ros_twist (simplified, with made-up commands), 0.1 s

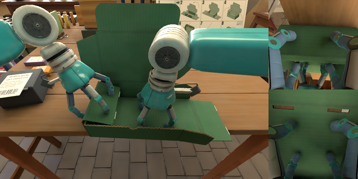R 400 -57 16, 5 4 -100, -70 71 -1, 80, tips 0 -47 123, 47 0 121, 0 47 123, -47 0 123. L 409 102 59, -9 -41 -91, 72 60 -34, 80, tips 0 47 123, 47 0 124, 0 -47 123, -45 0 122. Base. Head 0 42. Camera 158 0 335, 74 0 -67, 0 -100 0

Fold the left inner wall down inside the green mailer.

right_twist: {linear: {x: 0.000, y: 0.000, z: 0.000}, angular: {x: 0.00, y: 0.00, z: 0.00}}
right_gripper: {position: 0.080}
right_thumb: {thumb_x: 0.000, thumb_y: 0.000, thumb_z: 0.000}
right_index: {index_x: 0.000, index_y: 0.000, index_z: 0.000}
right_middle: {middle_x: 0.000, middle_y: 0.000, middle_z: 0.000}
right_ring: {ring_x: 0.000, ring_y: 0.000, ring_z: 0.000}
left_twist: {linear: {x: 0.000, y: 0.000, z: 0.000}, angular: {x: 0.00, y: 0.00, z: 0.00}}
left_gripper: {position: 0.080}
left_thumb: {thumb_x: 0.000, thumb_y: 0.000, thumb_z: 0.000}
left_index: {index_x: 0.000, index_y: 0.000, index_z: 0.000}
left_middle: {middle_x: 0.000, middle_y: 0.000, middle_z: 0.000}
left_ring: {ring_x: -0.013, ring_y: 0.000, ring_z: 0.012}
cmd_vel: {linear: {x: 0.000, y: 0.000}, angular: {z: 0.00}}
head: {pan: 0.00, tilt: 0.00}
